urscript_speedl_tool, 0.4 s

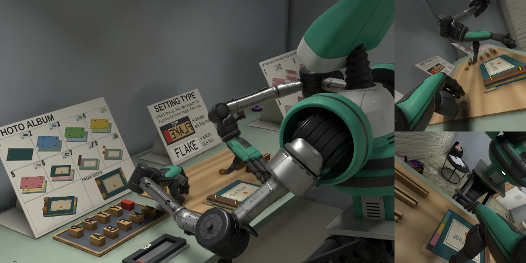R 157 699 1689, 0 100 0, 82 0 -58, 96, tips 15 -31 111, 21 123 113, 4 124 114, -12 124 110, -28 117 92. L -41 716 1624, 32 86 40, -27 49 -83, 12, tips 15 -34 124, 21 -61 126, 4 -61 125, -12 -61 122, -28 -64 109. Base. Camera 1522, 0 31 95, 100 0 0

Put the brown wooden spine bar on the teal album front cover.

speedl(in_tool([-0.004, -0.002, 0.043, 0.00, 0.00, 0.00]), a=5) # right
rq_move(0) # right
set_thumb([0.000, -0.006, -0.003]) # right
set_index([0.000, 0.000, 0.000]) # right
set_middle([0.000, 0.004, -0.005]) # right
set_ring([0.001, 0.001, -0.001]) # right
set_little([0.000, -0.002, 0.002]) # right
speedl(in_tool([0.000, 0.000, 0.000, 0.00, 0.00, 0.00]), a=5) # left
rq_move(170) # left
set_thumb([0.000, 0.000, 0.000]) # left
set_index([0.000, 0.000, 0.000]) # left
set_middle([0.000, 0.000, 0.000]) # left
set_ring([0.000, 0.000, 0.000]) # left
set_little([0.000, 0.000, 0.000]) # left
set_base([0.000, 0.000, 0.000])
